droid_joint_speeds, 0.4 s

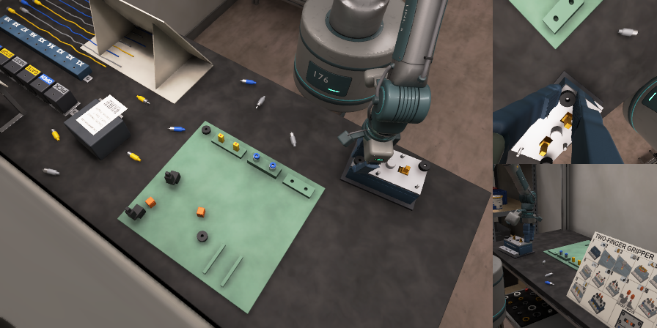R joints -26 31 114 -1 43 -91, 446 199 84, -11 -7 -99, -88 -46 13, 24. Torso joints 220. Base. Camera 948 195 810, -41 -27 -87, -53 85 -1

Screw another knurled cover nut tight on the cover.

[0.08, -0.03, 0.06, 0.37, -0.13, 1.69, 1.00, 0.000, 0.000, 0.000, 0.000]
